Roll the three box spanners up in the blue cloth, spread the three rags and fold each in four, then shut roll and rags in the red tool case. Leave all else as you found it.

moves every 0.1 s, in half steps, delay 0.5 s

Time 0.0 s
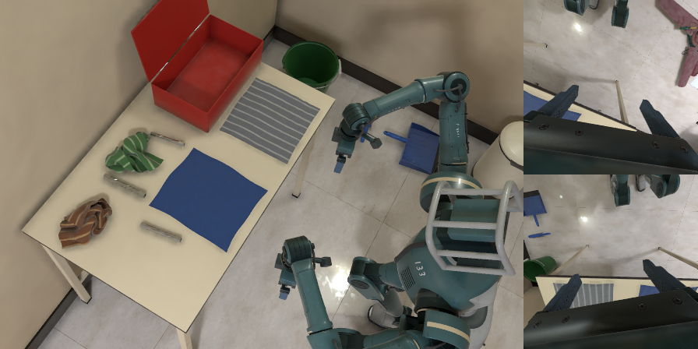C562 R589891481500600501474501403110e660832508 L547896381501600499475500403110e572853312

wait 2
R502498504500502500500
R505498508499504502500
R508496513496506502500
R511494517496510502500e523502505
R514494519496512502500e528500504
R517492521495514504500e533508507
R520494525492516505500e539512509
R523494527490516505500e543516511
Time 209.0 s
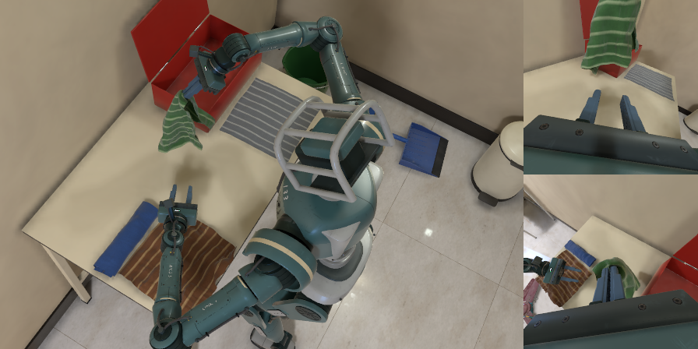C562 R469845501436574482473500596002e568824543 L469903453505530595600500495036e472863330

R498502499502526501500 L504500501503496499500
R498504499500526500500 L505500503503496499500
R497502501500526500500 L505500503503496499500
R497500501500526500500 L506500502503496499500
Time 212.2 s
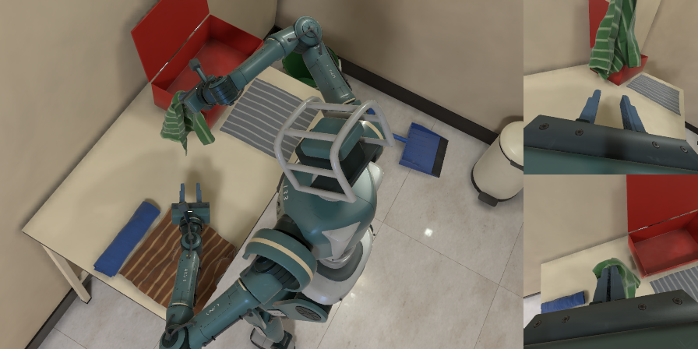C562 R467847500446574540560500580002e550810529 L474903455492521597600500508036e477874329

L492496542
L494500534
L496502531
L497500529
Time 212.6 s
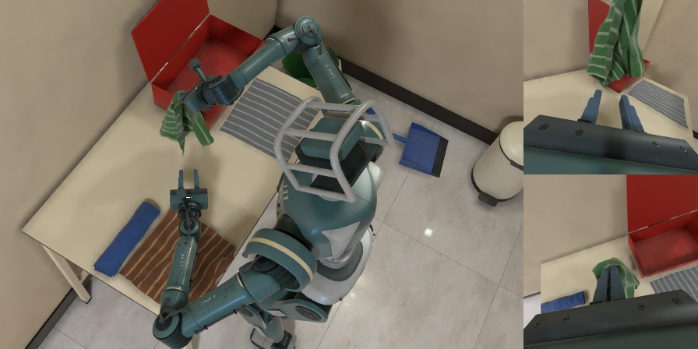C562 R467847500446574540560500580002e550810529 L472902467491518598600500510033e471876341

L497500529
L496502528
L498500518
hold
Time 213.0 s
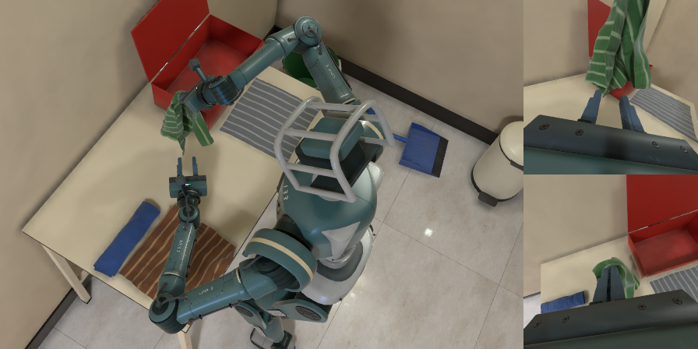C562 R467847500446574540560500580002e550810529 L470901477489517598599500511033e468877350

hold
hold
hold
hold
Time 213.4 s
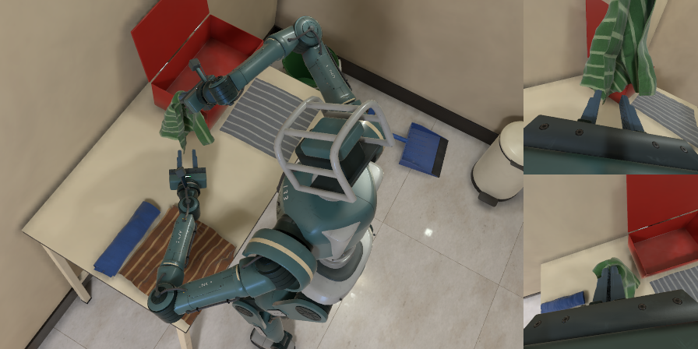C562 R467847500446574540560500580002e550810529 L469901484489517598599500511033e466878357

hold
hold
hold
hold
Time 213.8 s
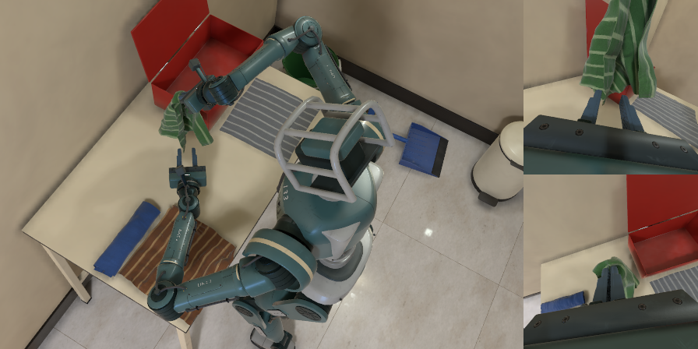C562 R467847500446574540560500580002e550810529 L469901484489517598599500511033e466878358

hold
hold
hold
hold
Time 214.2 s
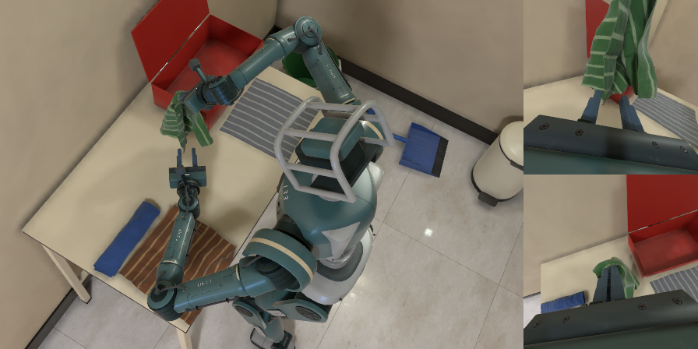C562 R467847500446574540560500580002e550810529 L469901484489517598599500511033e466878358

hold
hold
hold
hold
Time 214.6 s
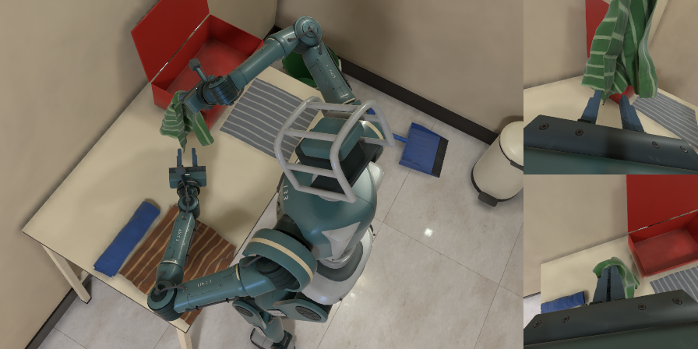C562 R467847500446574540560500580002e550810529 L469901484489517598599500511033e466878358

L497504505
L492508509500500500495
L491510513
L493510514
L496504509
hold
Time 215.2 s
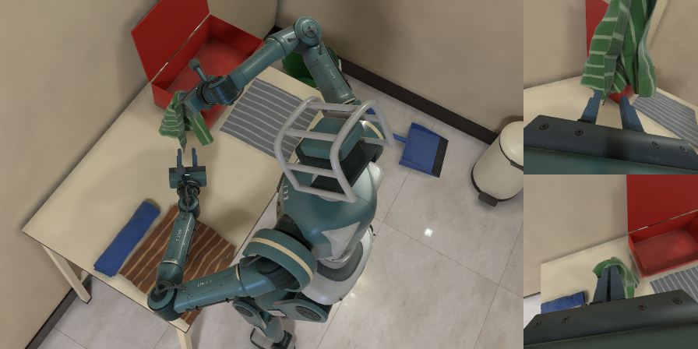C562 R467847500446574540560500580002e550810529 L469901484489517598599500511033e466878358

L500500500
L500500500500500500484
L500500500
hold
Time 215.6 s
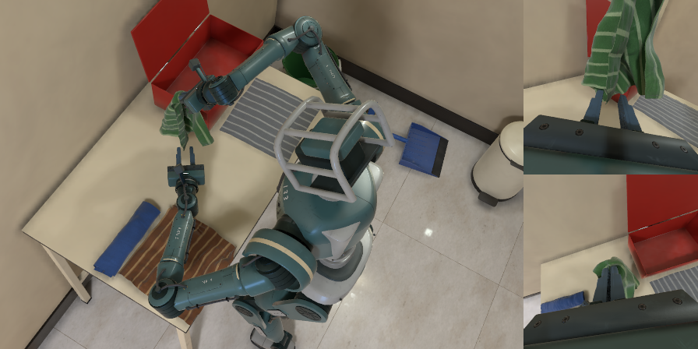C562 R467847500446574540560500580002e550810529 L468903487489517598599500511028e467880360

hold
L500500500500500500488
hold
hold
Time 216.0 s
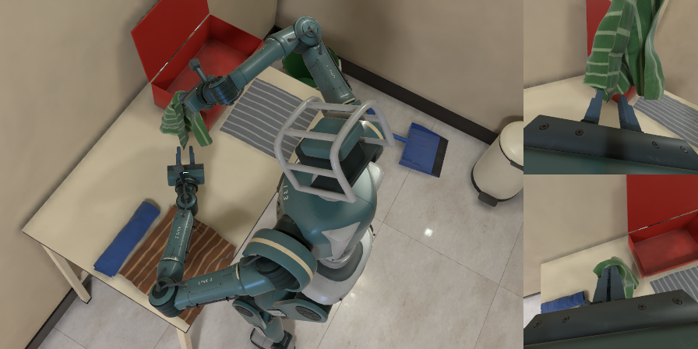C562 R467847500446574540560500580002e550810529 L467903487489517598599500511023e467880360

hold
hold
hold
hold
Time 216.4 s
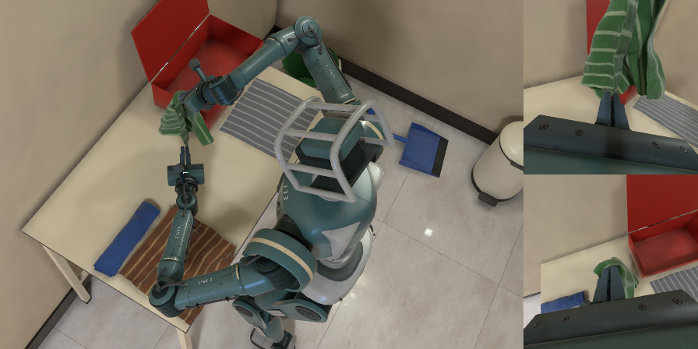C562 R467847500446574540560500580002e550810529 L467903487489517598599500511000e467880360

hold
hold
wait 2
L500498488500500500510
L503496478500500500526
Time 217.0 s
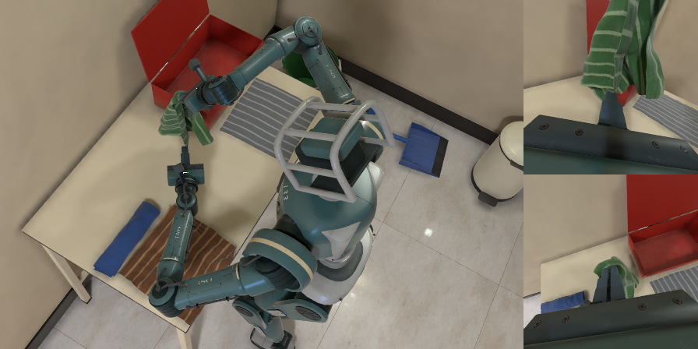C562 R467847500446574540560500580002e550810529 L467903487489517598599500511000e467880360

L502496475
L503496478500500500530
L502498482
L502500489500500500528
L501500496
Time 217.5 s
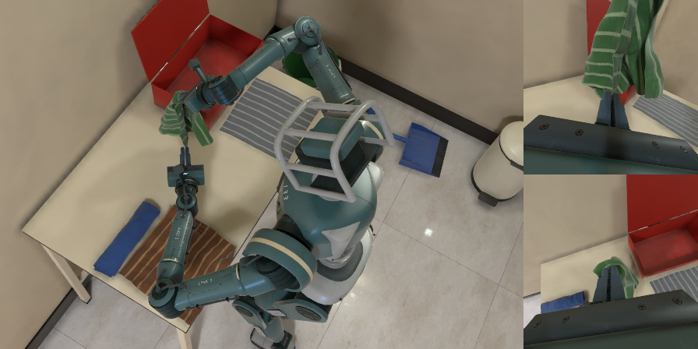C562 R467847500446574540560501580002e550810529 L468903485489517598599500511008e467879359

hold
hold
hold
hold
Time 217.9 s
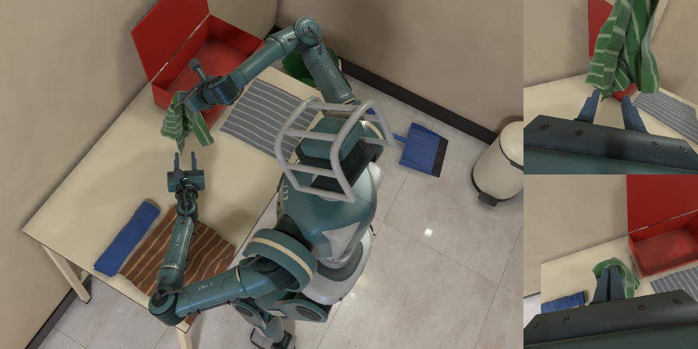C562 R467847500446574540560500580002e550810529 L468902481489517598599500511044e467878355

hold
hold
L502500501
hold
